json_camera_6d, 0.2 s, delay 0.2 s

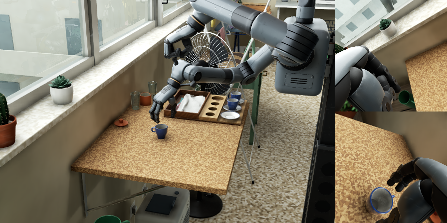R -13 24 1749, 1 92 39, -85 22 -48, 65, tips 17 6 123, 27 87 125, 6 87 125, -13 40 67. L 30 -171 1397, -1 92 39, 100 1 -2, 0, tips 23 -44 81, 23 -47 124, 6 -44 75, -13 -40 67. Base. Camera 794, 0 -92 -39
{"right": {"position": [-0.013, 0.024, 1.749], "rotation": [0.530, 0.325, -0.783, -0.848, 0.216, -0.484], "gripper": 0.065, "thumb": [0.017, 0.006, 0.123], "index": [0.027, 0.087, 0.125], "middle": [0.006, 0.087, 0.125], "ring": [-0.013, 0.040, 0.067]}, "left": {"position": [0.030, -0.171, 1.397], "rotation": [0.021, -0.392, 0.920, 1.000, 0.015, -0.016], "gripper": 0.000, "thumb": [0.023, -0.044, 0.081], "index": [0.023, -0.047, 0.124], "middle": [0.006, -0.044, 0.075], "ring": [-0.013, -0.040, 0.067]}, "base": [0.000, 0.000, 0.000]}

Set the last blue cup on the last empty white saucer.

{"right": {"position": [-0.026, 0.038, 1.744], "rotation": [0.589, 0.314, -0.744, -0.808, 0.232, -0.542], "gripper": 0.065, "thumb": [0.016, 0.006, 0.123], "index": [0.027, 0.087, 0.125], "middle": [0.006, 0.087, 0.125], "ring": [-0.013, 0.040, 0.067]}, "left": {"position": [0.030, -0.171, 1.397], "rotation": [0.021, -0.392, 0.920, 1.000, 0.014, -0.017], "gripper": 0.000, "thumb": [0.023, -0.044, 0.081], "index": [0.024, -0.047, 0.124], "middle": [0.006, -0.044, 0.076], "ring": [-0.013, -0.040, 0.068]}, "base": [0.000, 0.000, 0.000]}
